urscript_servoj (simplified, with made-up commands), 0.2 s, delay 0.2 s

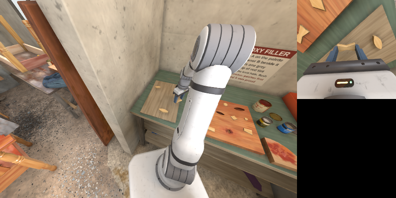R joints 26 17 118 1 45 -49, 455 -193 76, 0 1 -100, -37 93 1, 55. Torso joints 415. Base. Camera 2 133 627, 67 -14 -73, -21 -98 0
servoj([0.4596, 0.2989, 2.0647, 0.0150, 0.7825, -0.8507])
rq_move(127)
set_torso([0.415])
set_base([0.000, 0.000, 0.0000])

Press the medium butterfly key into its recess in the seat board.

servoj([0.6452, 0.3933, 1.9208, 0.0007, 0.8355, -1.3605])
rq_move(151)
set_base([0.000, 0.000, 0.0001])
